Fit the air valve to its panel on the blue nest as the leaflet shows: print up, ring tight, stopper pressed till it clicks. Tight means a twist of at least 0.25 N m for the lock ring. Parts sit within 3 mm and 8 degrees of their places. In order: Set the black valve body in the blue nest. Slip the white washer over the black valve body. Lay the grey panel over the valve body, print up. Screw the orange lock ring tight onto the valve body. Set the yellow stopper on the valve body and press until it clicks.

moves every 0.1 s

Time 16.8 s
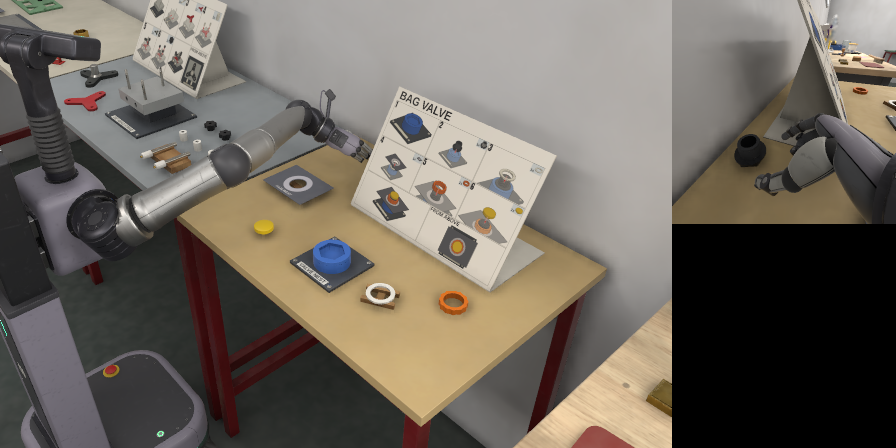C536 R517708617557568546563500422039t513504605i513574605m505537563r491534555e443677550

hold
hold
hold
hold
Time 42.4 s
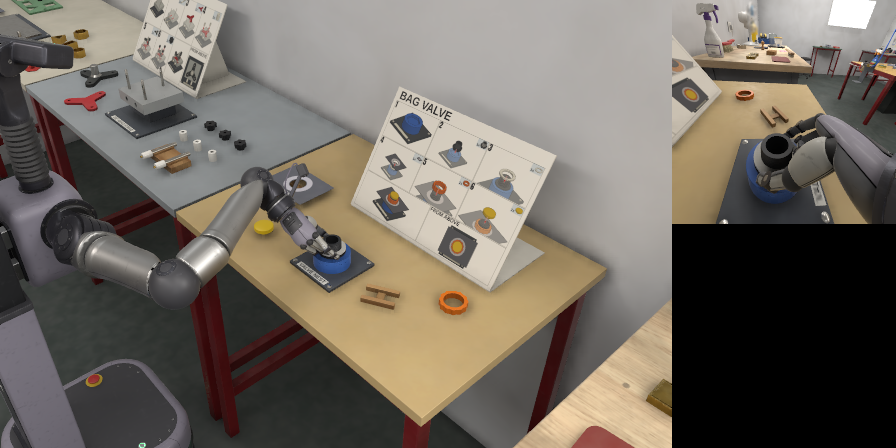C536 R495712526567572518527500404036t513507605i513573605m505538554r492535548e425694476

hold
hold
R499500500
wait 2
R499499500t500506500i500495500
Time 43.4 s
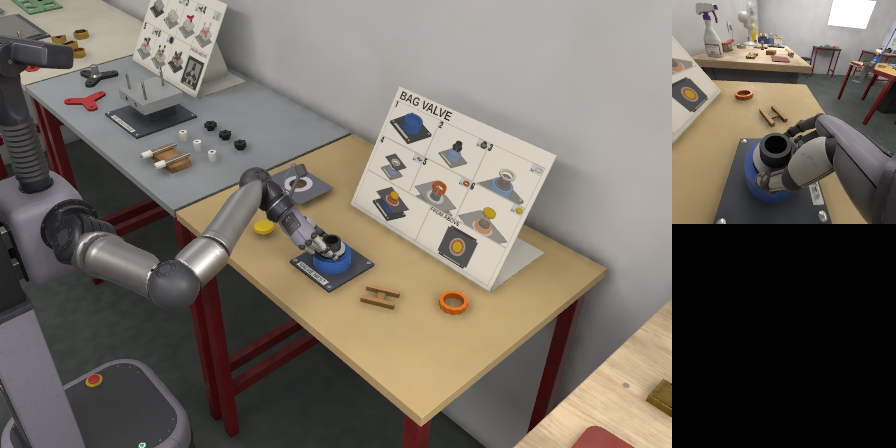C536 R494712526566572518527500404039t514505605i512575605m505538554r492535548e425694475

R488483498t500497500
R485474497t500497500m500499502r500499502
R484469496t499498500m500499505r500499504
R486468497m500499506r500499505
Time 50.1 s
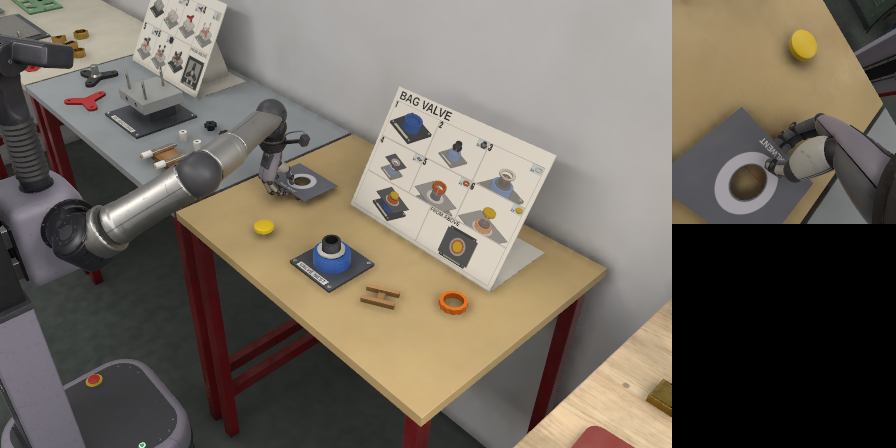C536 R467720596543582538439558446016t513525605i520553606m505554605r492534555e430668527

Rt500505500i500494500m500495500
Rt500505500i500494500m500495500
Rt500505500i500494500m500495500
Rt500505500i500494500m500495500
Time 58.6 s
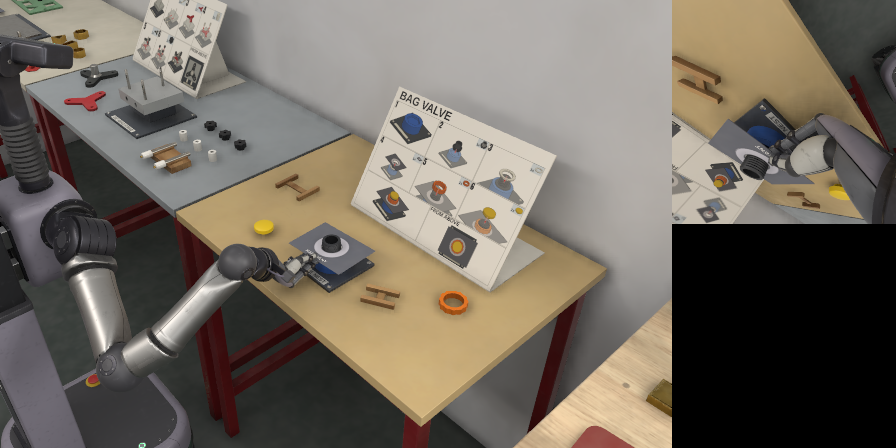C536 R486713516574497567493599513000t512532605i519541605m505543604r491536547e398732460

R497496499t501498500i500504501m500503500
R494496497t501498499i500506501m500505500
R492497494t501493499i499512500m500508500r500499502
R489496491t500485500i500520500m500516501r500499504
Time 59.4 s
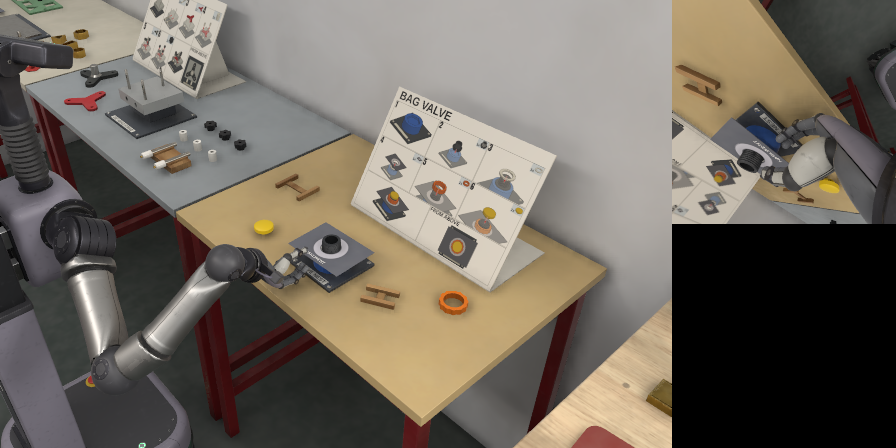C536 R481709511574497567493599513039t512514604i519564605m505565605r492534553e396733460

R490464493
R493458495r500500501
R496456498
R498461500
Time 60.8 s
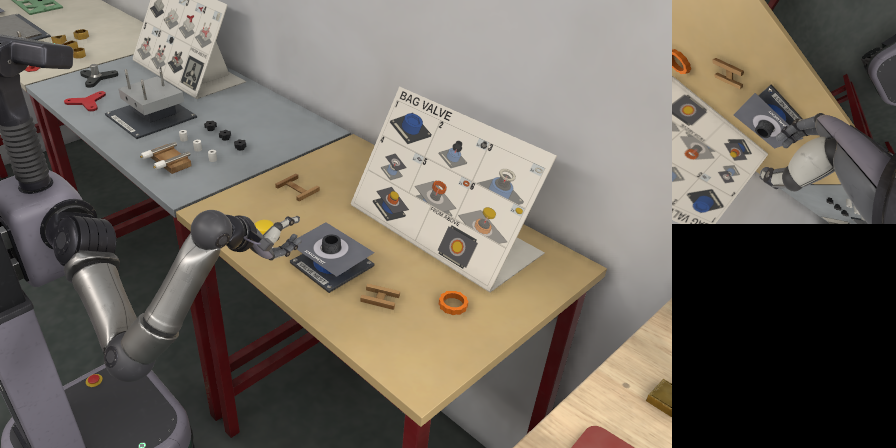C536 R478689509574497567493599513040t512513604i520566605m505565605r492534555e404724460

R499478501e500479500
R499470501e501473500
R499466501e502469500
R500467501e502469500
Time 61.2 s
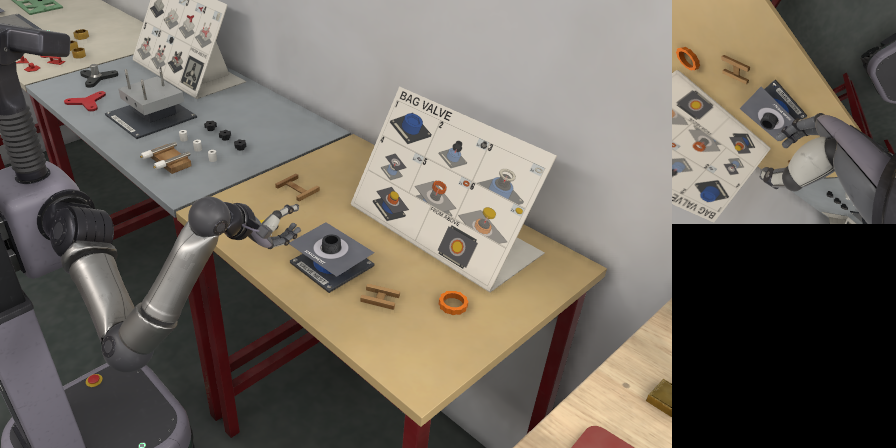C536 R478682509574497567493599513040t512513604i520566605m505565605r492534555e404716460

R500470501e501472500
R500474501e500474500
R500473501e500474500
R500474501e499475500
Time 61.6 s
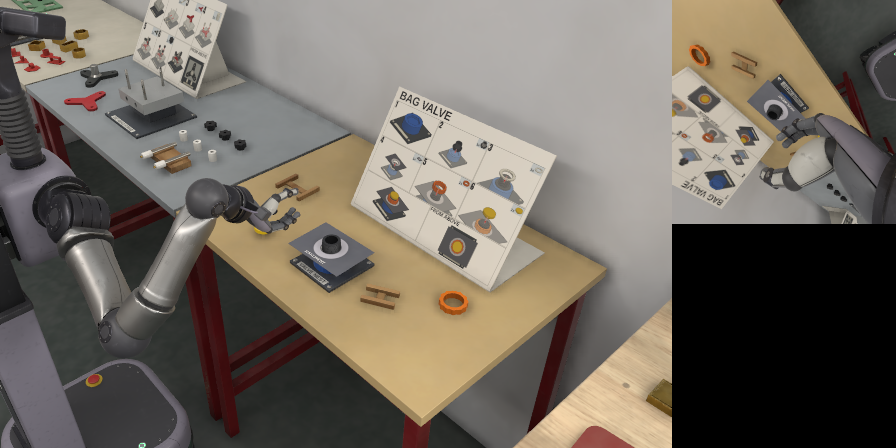C536 R478672509574497567493599513040t512513604i520566605m505565605r492534555e405707460

R499473501e499474500
R499473501e499473500
R499471501e499472500
R500469501e500470500
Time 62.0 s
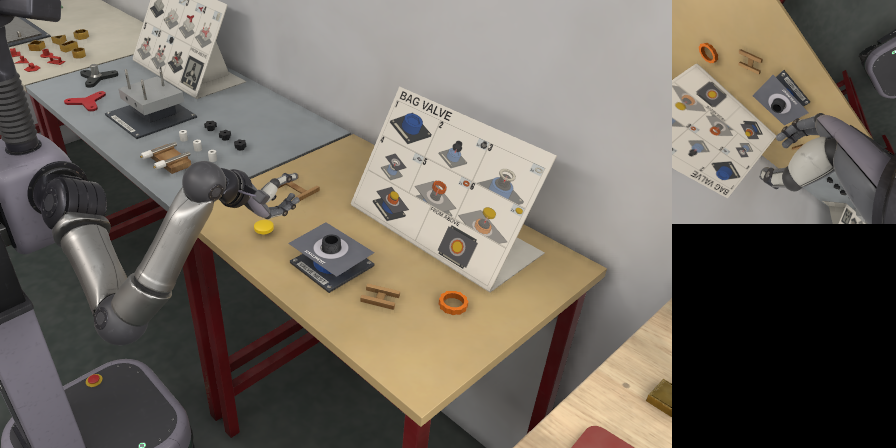C536 R478665509574497567493599513040t512513604i520566605m505565605r492534555e404699460

R500469501e500470500
R500471501e499471500
R500476501e496475500
R499484502e497482500
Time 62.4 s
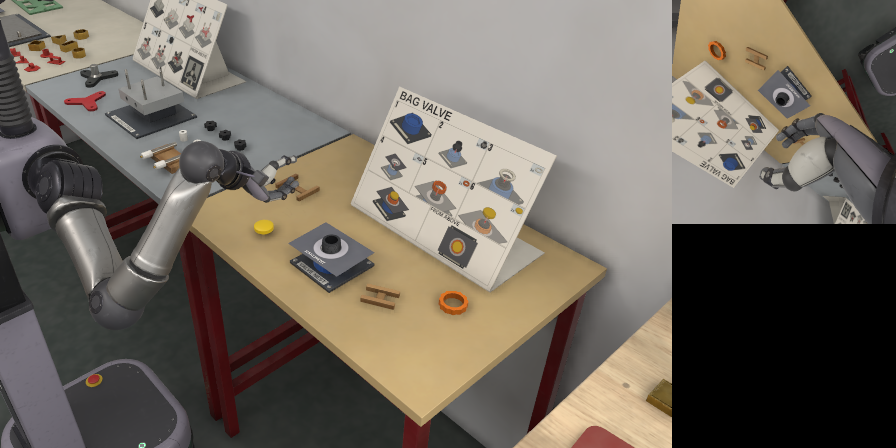C536 R478655509574497567493599512040t512513604i520566605m505565605r492534555e404690460

R499491502
hold
hold
R500498501
hold
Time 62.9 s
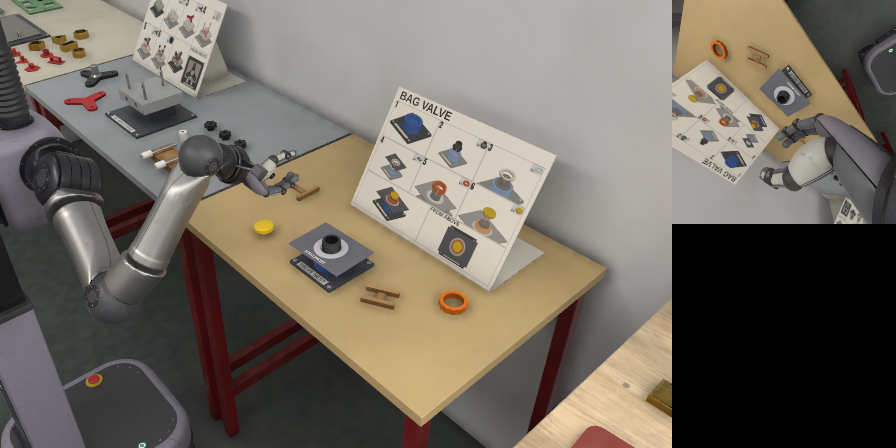C536 R478653509574497567493599513040t512513604i520566605m505565605r492534555e404687460

hold
hold
B500497500
B499488500
B498474500
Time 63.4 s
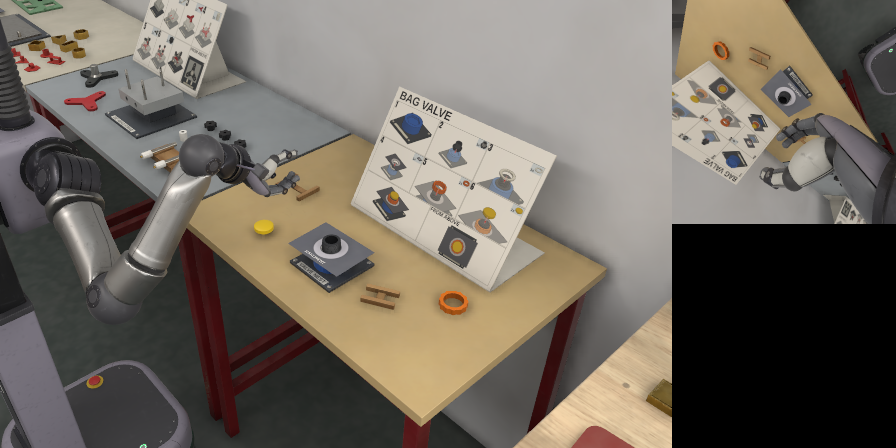C536 R479652507574497567493599512040t512513604i520566605m505565605r492534555e405687459

B498461500
B497450500
B497442499
B496436499
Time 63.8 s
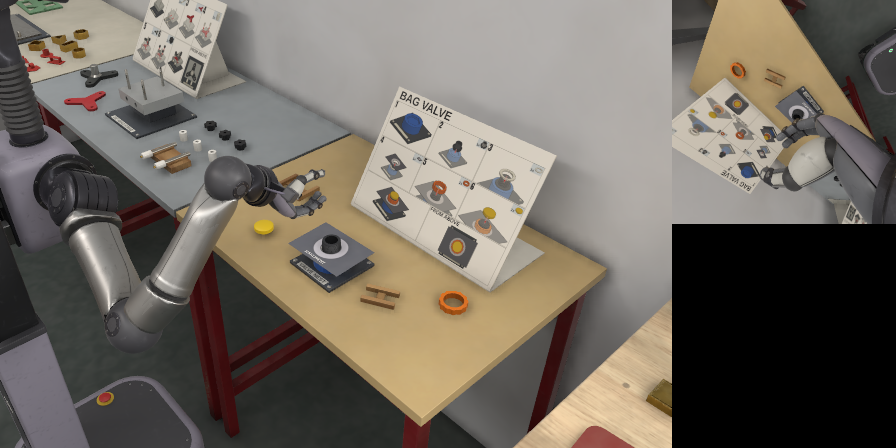C536 R493653489574497567493599513040t512513604i520566605m505565605r492534555e417687443

B496435500
B496436500
B497441500
B497448500
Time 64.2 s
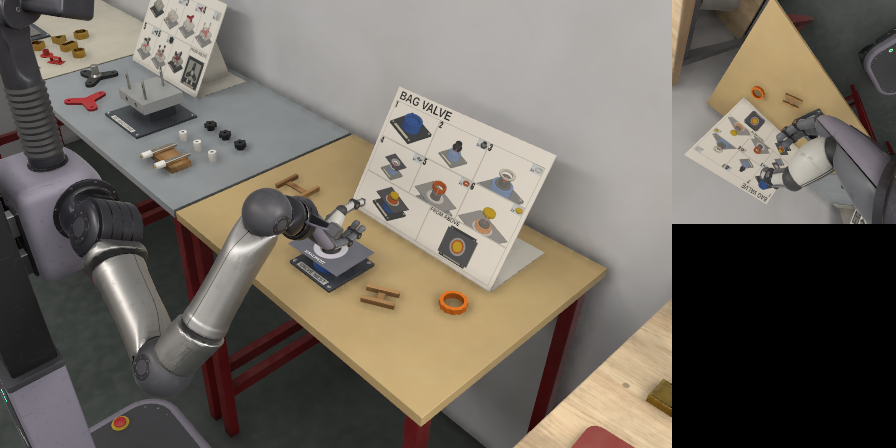C536 R509653468574497567492599513040t512513604i520566605m505565605r492534555e433687422

B498459500
B498471500
B499485500
hold
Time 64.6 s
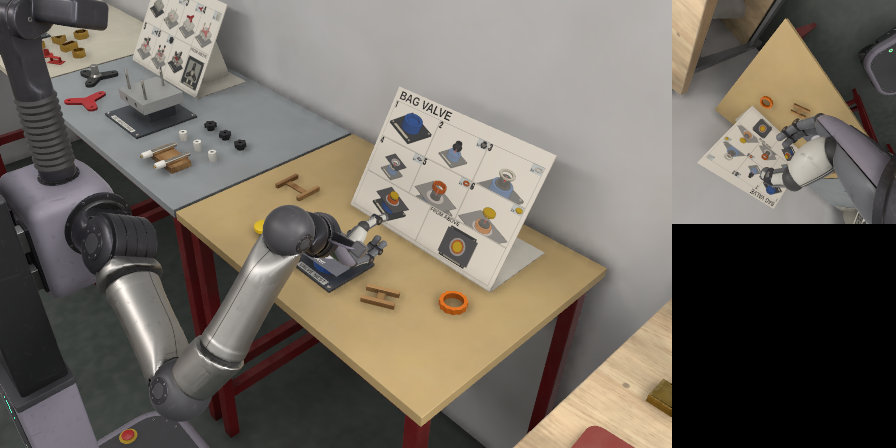C536 R516653460574497567492599513040t512513604i520566605m505565605r492534555e441687412

hold
hold
hold
R501501499500500500500
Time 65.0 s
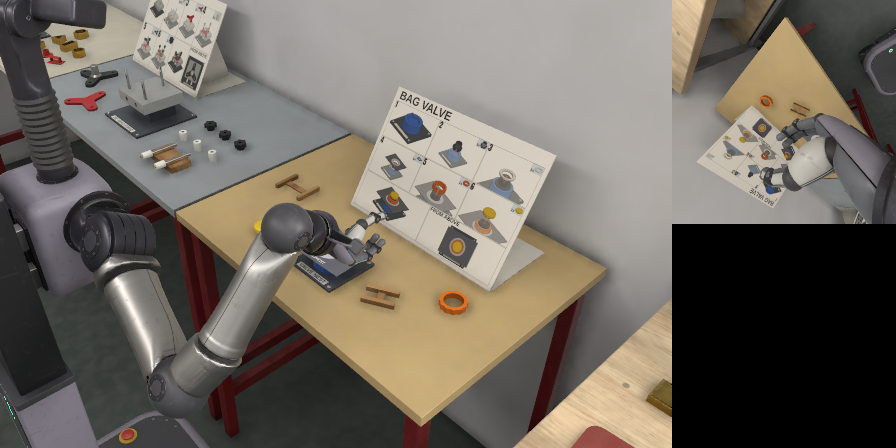C536 R515653460574497567493599513040t512513604i520566605m505565605r492534555e441687412

hold
hold
R503504504494500499500t500495500i500505500m500505500
R508509507488500499500t500487500i500513500m500514500
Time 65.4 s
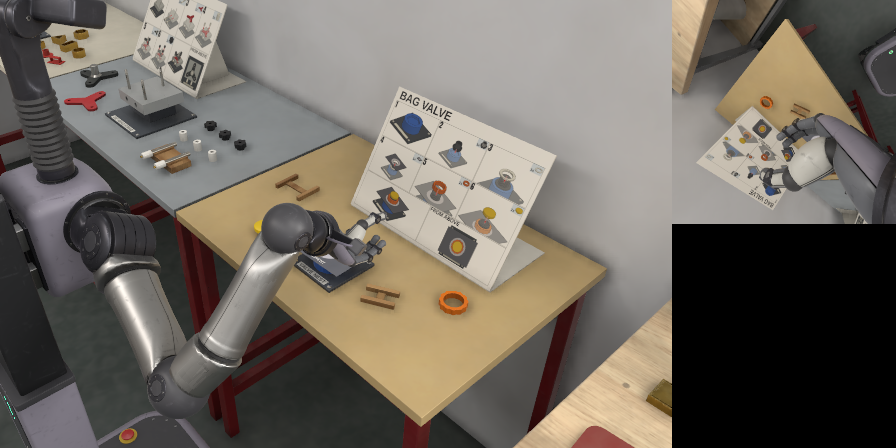C536 R516654461574498567493599510045t512511604i520568606m505568605r492534555e441687412

R514516513478500498500t500483500i500517500m500517500
R519521518471501497500
R522526522464501496500
R525530524460501496500
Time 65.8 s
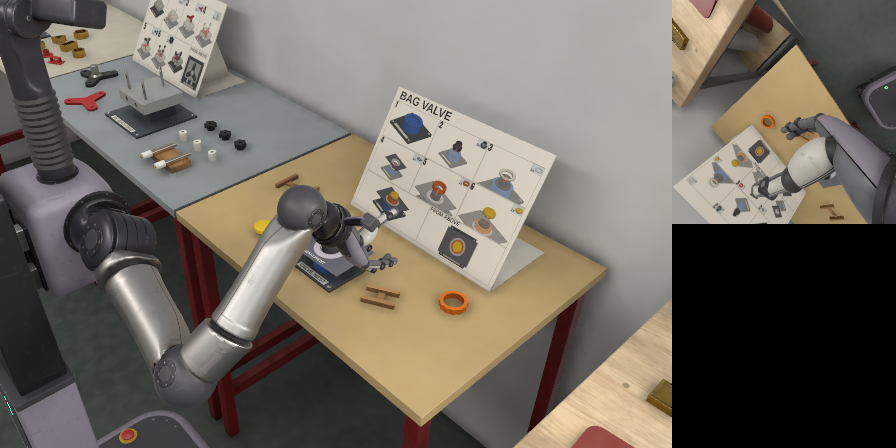C536 R522661466575516564496598480075t512496604i520583606m505583605r492534555e444681412

R526532525458501496500
R527533526457501496500
R527533526457501496500
R527534526457501495500
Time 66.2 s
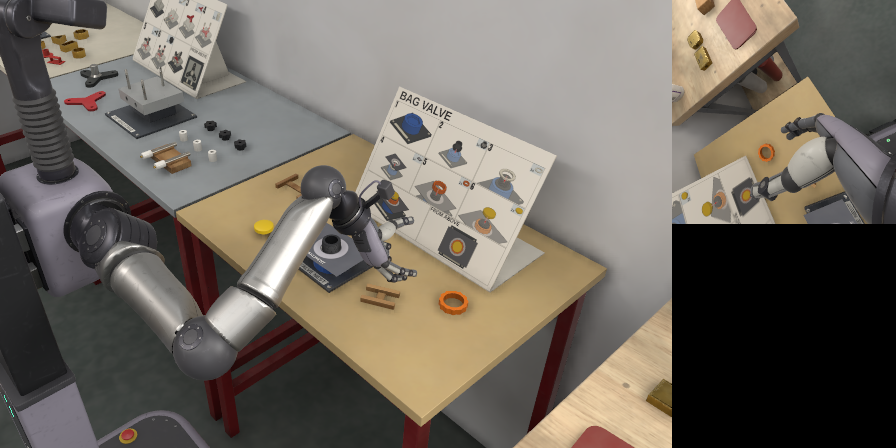C536 R530672473577540551500579439076t512495604i520583606m505583605r492534555e452671416

R526535526457501495500
R526535527456500495500
R525536527456500496500
R525536526457498496500
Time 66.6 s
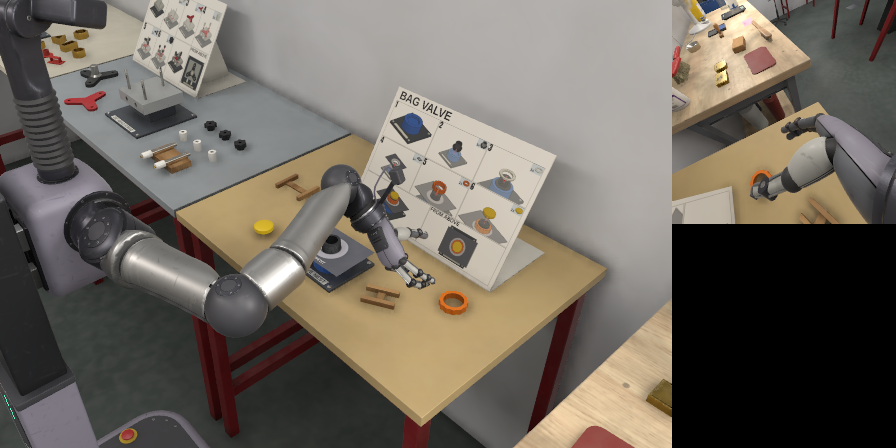C536 R539684480579555528502542409076t512495604i520583606m505583605r492534555e462661427

R524535524459493499500
R522533521462486502500
R520529518465479508500
R518525515469474512500
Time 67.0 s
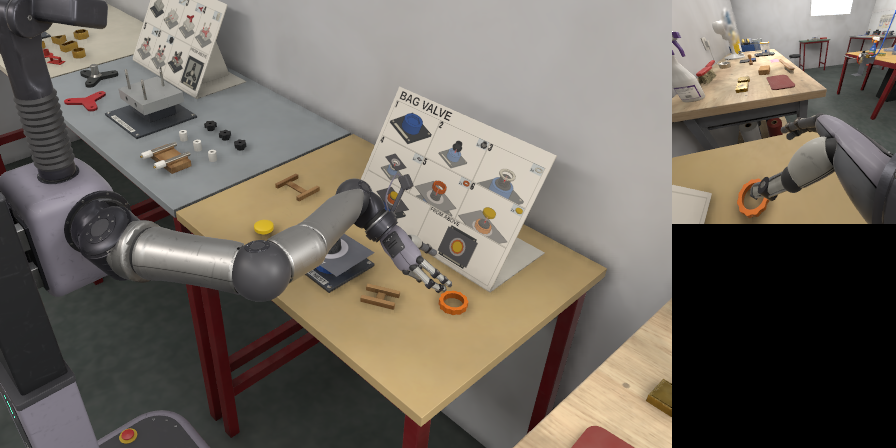C536 R546695486574566515516503401076t512495604i520583606m505583605r492534555e470656440

R516520513473470515500
R515518511477468518500
R514516510479467520500
R513514509481467521500
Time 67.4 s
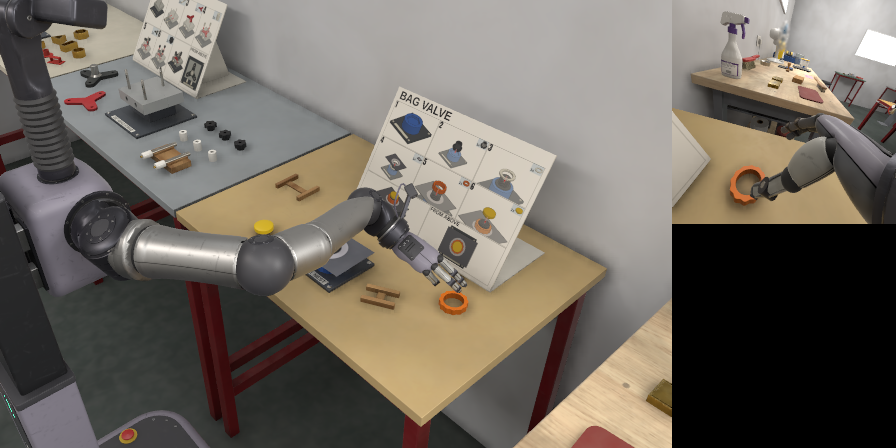C536 R550701490554582517549486414076t512495604i520583606m505583605r492534555e471655443

R513513509481467521500
R512512509482467522500
R512512510482467522500
R512512510483467522500e506500516
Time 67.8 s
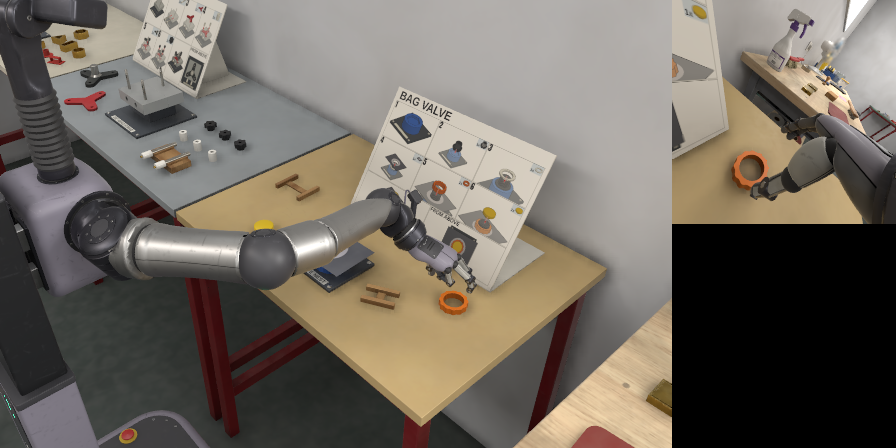C536 R553706492531594515575486436076t512495604i520583606m505583605r492534555e472654445

R511512509484469521500
R510511509486472519500
R508508508488477515500
R506506506491482511500
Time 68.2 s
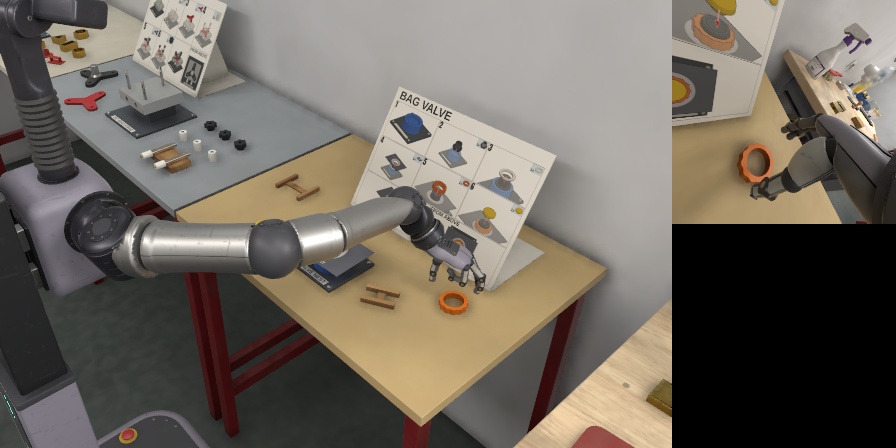C536 R556710495505600503594497466076t512495604i520583606m505583605r492534555e474654451

R503503504494488507500
R501501502
hold
hold
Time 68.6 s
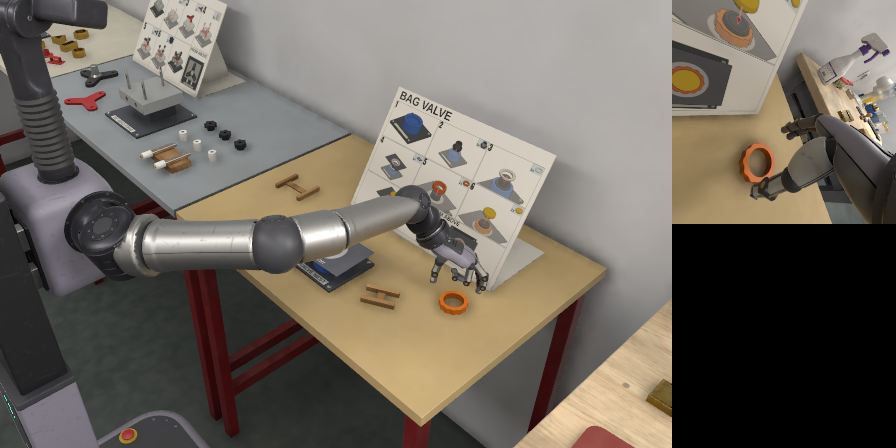C536 R557711495500600500596500474076t512495604i520583606m505583605r492534555e475655454

hold
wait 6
R498507499t500505501i500496500m500496500
R498515498
R497522498t500504500i500496500
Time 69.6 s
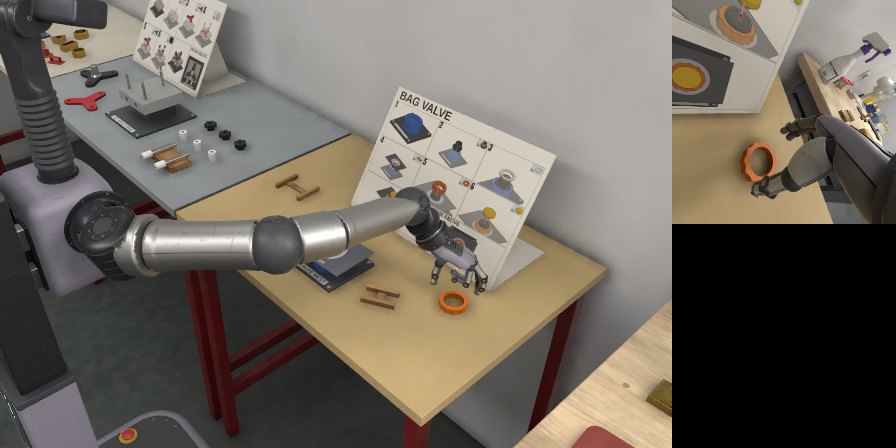C536 R557712495500600500597500474072t512497605i520581606m505581605r492534555e475655454

R498523498t500505500i500500501
R498521499t500501500i500499500
R498518499t500504501i500497500m500497500
R498511500500501500500t500498500i500501499m500499500
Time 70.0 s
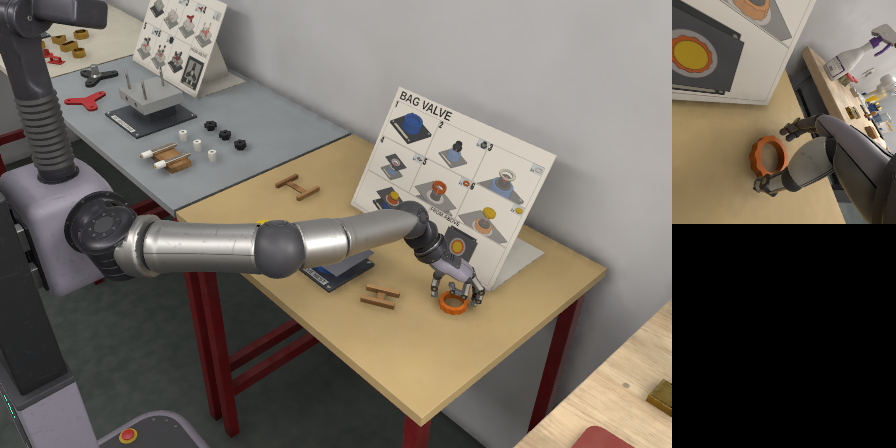C536 R556719495500600500597500474065t512501605i520579606m505579605r492534555e475657455

R499506500t500503500m500498500
R499502500t500509500i500500501m500496500r500500498
Rt501515499i500495501m500493499
Rt500496500i500499500m500502500r500500501
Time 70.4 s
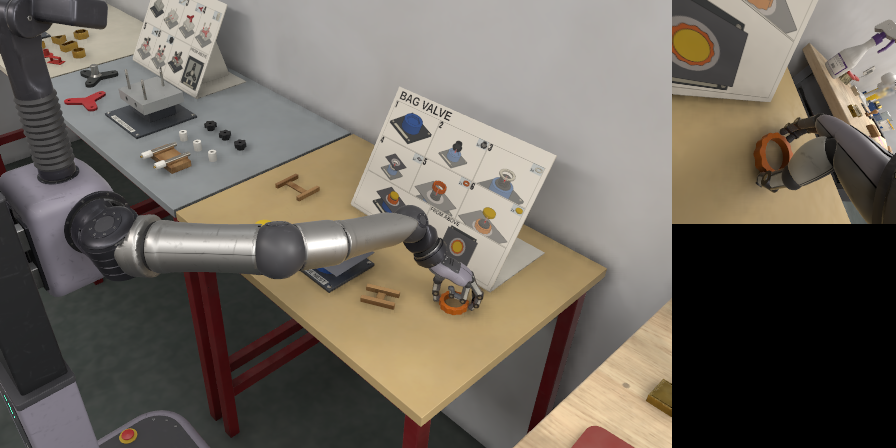C536 R556721494500600500596500473055t513509605i520578606m505574605r492534554e475658455

Rt500490499
Rt500488499m500505500
Rt500500499i500499499m500495500
Rt500504500i500497500m500495500
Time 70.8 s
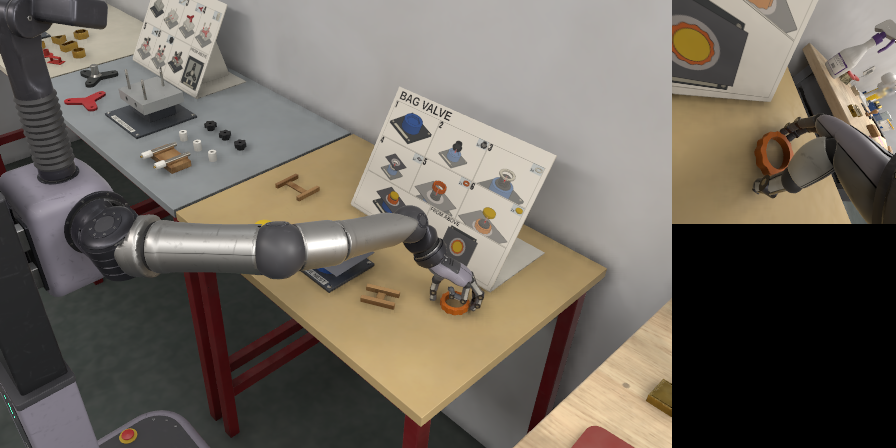C536 R556722494500600500596500473066t513500604i520579606m505579605r492534555e475658455

Rt500506500i500496500
Rt500506500i500495500m500495500
Rt500505500m500495500
Rt500505500i500496500m500495500
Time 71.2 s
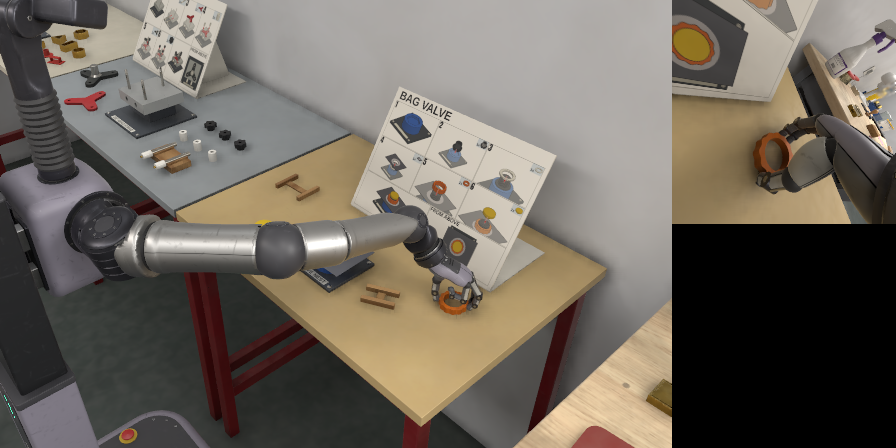C536 R556722494500600500596500473054t513506604i520573605m505572605r492534556e475658455

Rt499500500i500495500m501500500
Rm500501500
Rt500504500i500499500m500498499
Rt501511500i500498500m500495499r500500498
Rt502517499i500495500m500492499
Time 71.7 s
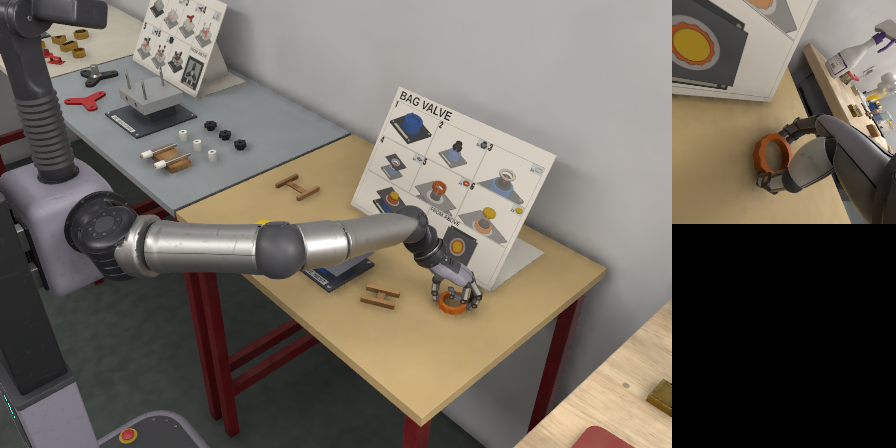C536 R556722494500600500596500473053t512506604i520571605m505571605r492534556e475658455

Ri499494500r500500497
R499497500t501515499i499493500m500492499
R499491500m500491499r500500498
R498483501r500500498
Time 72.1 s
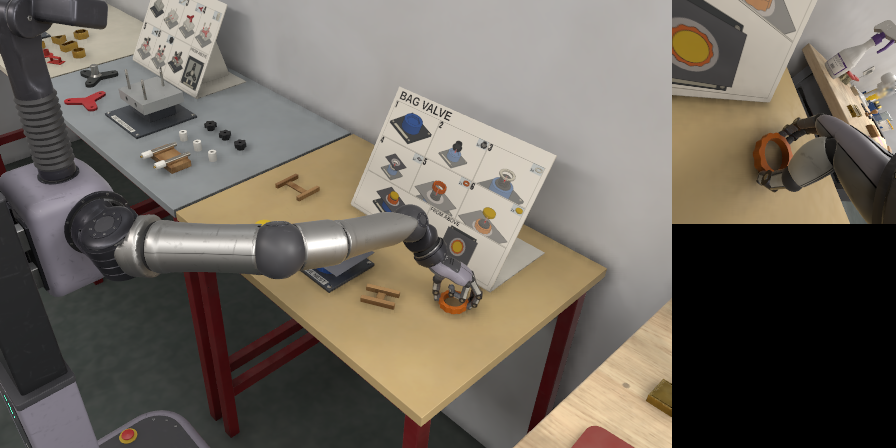C536 R556720494500600500596500473050t513508605i520571606m505570605r492534552e475658455

R495472502500498500500r500500498
R490464505500496500500
R475462512500491500500t501515498r500500498
R459465521500485500500
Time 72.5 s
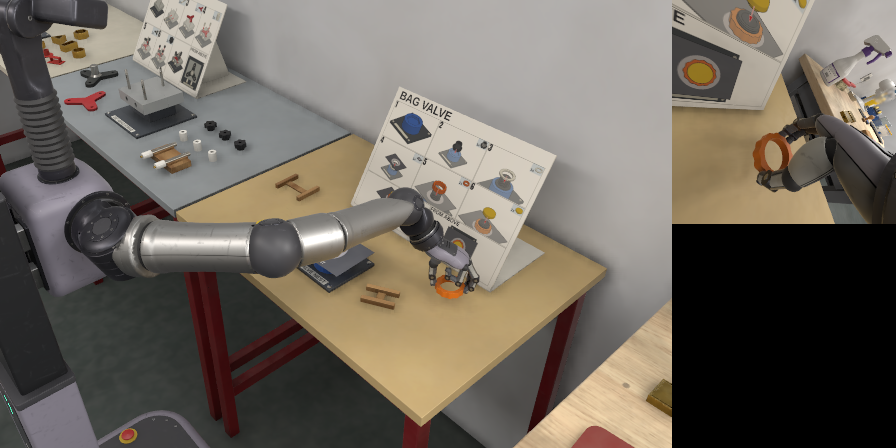C536 R552711496500600500598500478050t513508605i520571606m505570606r492534550e474654452

R446473528500480500500
R438479533500477500500r500501498
R434484534500475500500
R433486536500475500500
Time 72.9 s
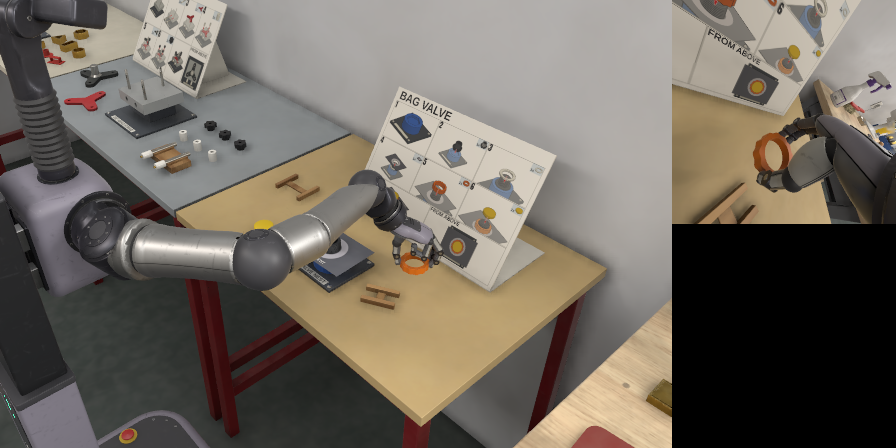C536 R534704506501600500600499502050t513508604i520571606m505570606r492535548e470652442

R432487536500474501500e492503482
R432488536500474501500r500501499e494504486
R433491535500475501500
R435494534500476500500
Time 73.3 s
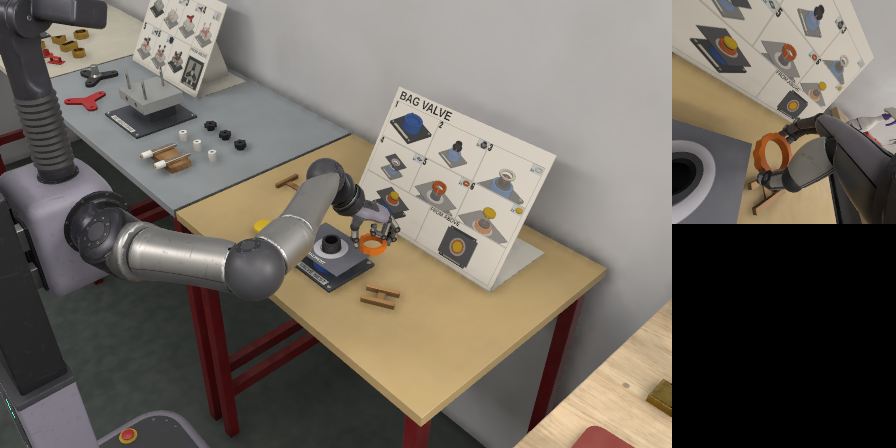C536 R514701517500600500596500529050t513508604i520571606m505570606r492536547e468653438

R442499530500478500500
R450503526500481500500
R461504520500485501500
R472503515500489501500
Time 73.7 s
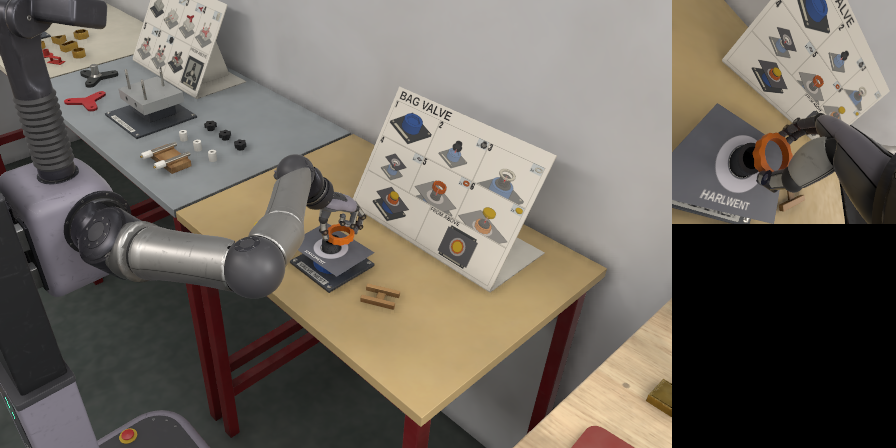C536 R499701524501600500588499547050t513508604i520571606m505570606r492536547e468652438

R482502510
R491502505
R495502503
hold
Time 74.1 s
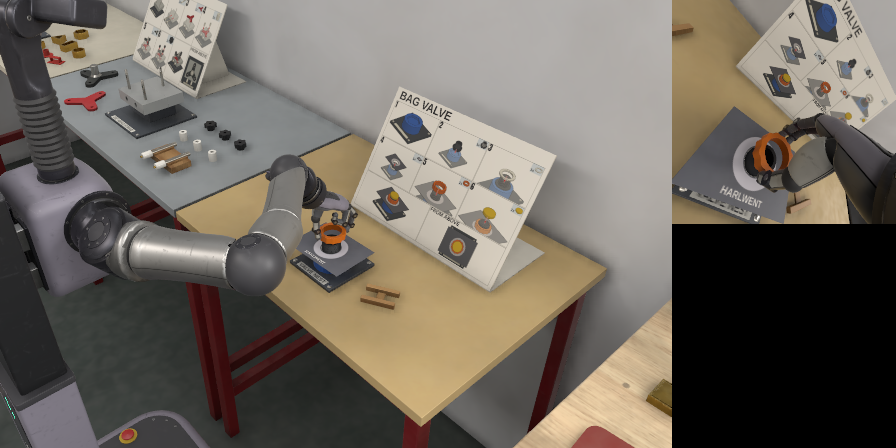C536 R496702526500600500586500550050t513508604i520571606m505570606r492536547e469652439

hold
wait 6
R499500500
R499503499
R499504499
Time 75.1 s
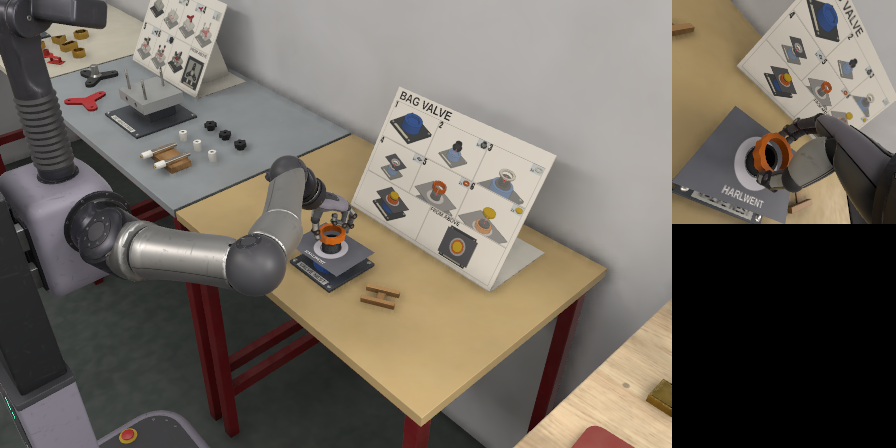C536 R496703526500600500586500550050t513508604i520571606m505570606r492536547e469652439

R499505499
R499505500t500515498
R499505500
R499505500
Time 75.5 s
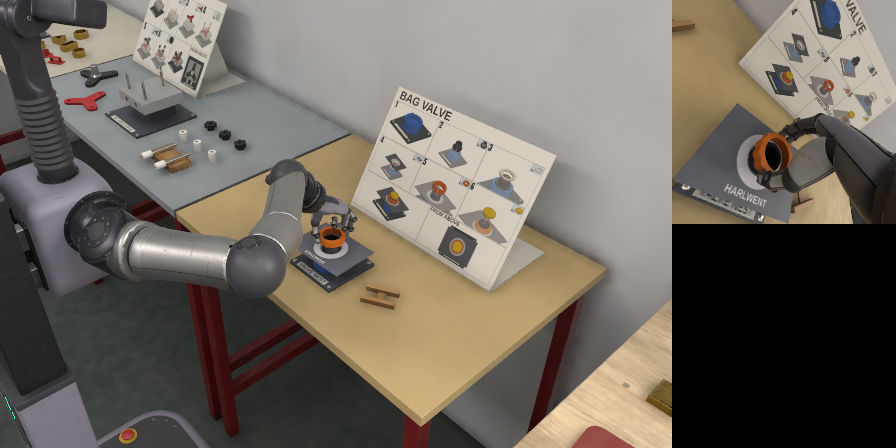C536 R496705526500600500586500550050t513508604i520571606m505570606r492536547e469653439

R499505500
R499505500
R499505500
R499505501
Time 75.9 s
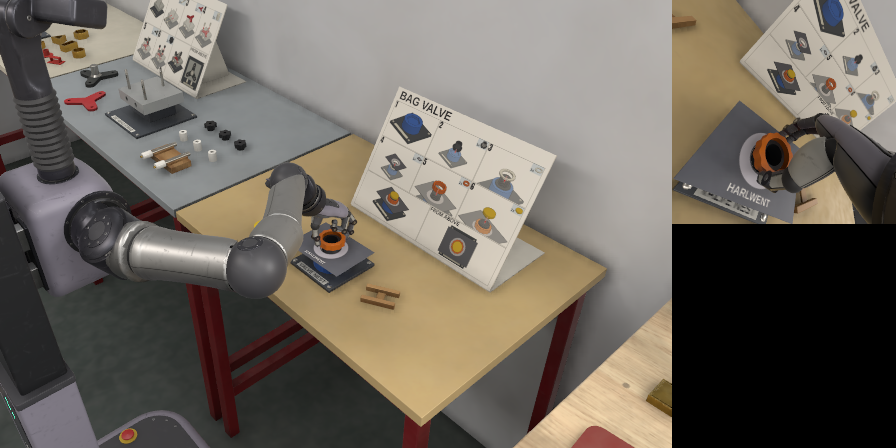C536 R496706526500600500586500550050t513508604i520571606m505570606r492536547e469653439

R499505501
R499505501
R499504500
R499504500
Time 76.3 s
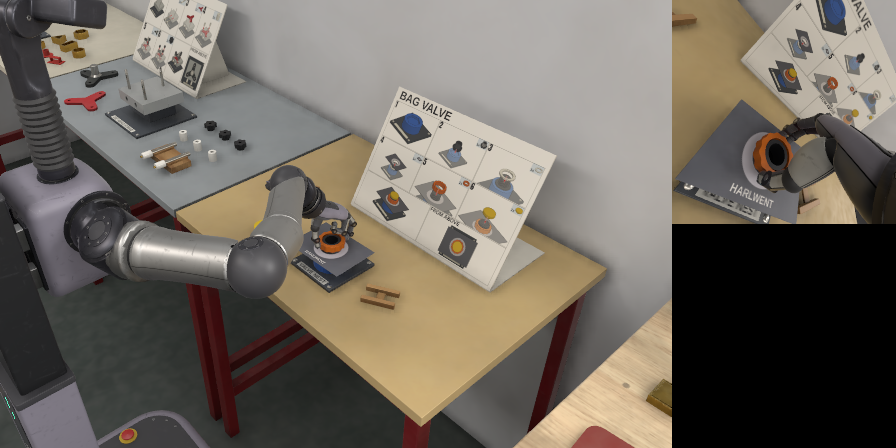C536 R496708526500600500586500550050t513508604i520571606m505570606r492536547e469653439

R499505500
R499499501500500500500
hold
hold
hold
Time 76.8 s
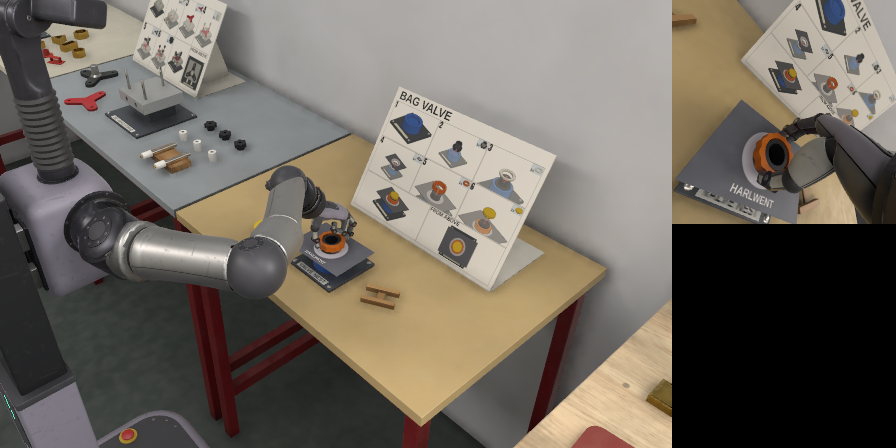C536 R496708526500600500586500550050t513508604i520571606m505570605r492536547e469653439

R499500500
hold
R499500500500501500500t500517498i499492499m500491498
R499501500500510500500t500522497i499490499m500489497
R499502500500522501500m500488497
R499503500500537501500t501522497i499490499
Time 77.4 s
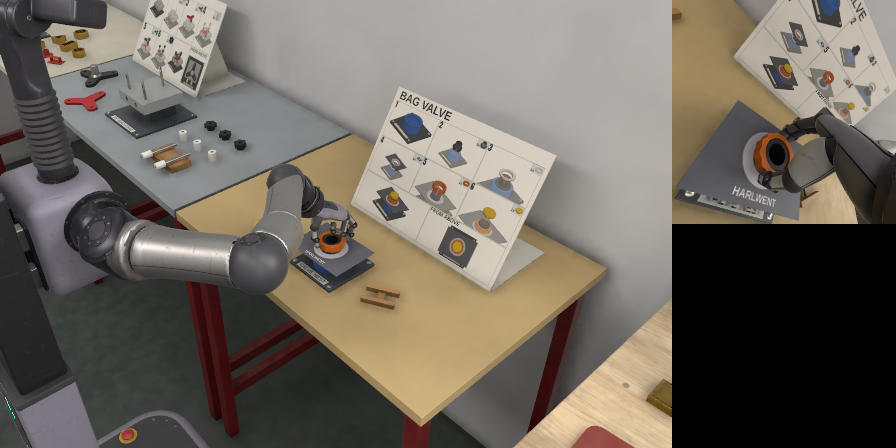C536 R496708526500600500590500543050t512508604i520570605m505570605r492536547e469652440

R498503500500550501500
R498503500499562500500
R498502500499570500500
R498502500499574500500
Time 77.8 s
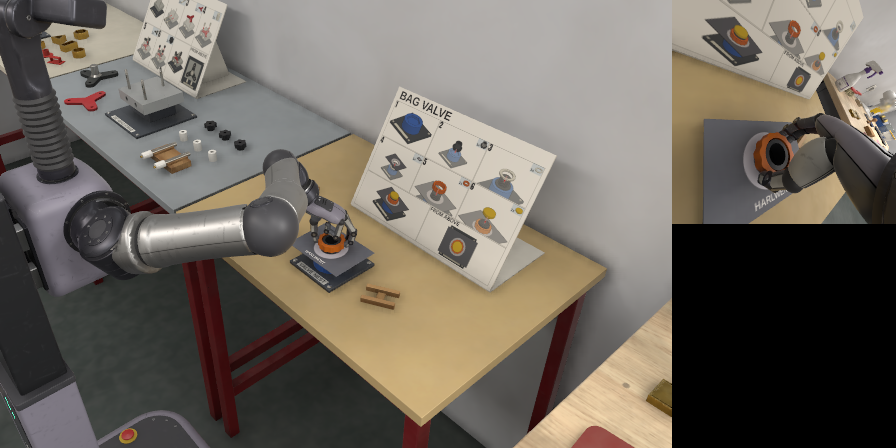C536 R496708526499600501597501477050t512508604i520570605m506570605r492536547e473646455

R497503501499576499500
R497503501499576500500t503522497
R497503501499577500500
R497503501499577500500
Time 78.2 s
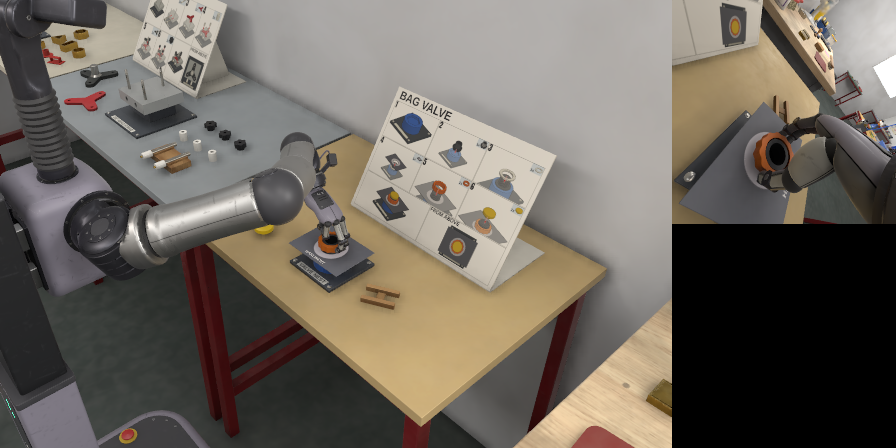C536 R496708526500600501559501419050t513508604i520570605m506570605r492536547e474645472

R497503502499577500500
R497503502499576500500
R498503502500576501500
R498503502500576501500
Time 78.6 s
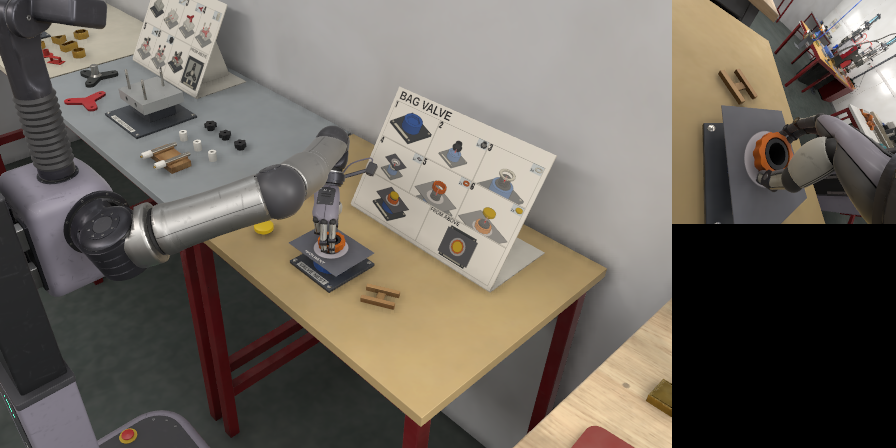C536 R495708526501600501482501402050t514508604i520570605m506570605r492536547e474649482

R499503502500577501500
R499503502500577501500
R499503502500577501500
R500503502500577501500
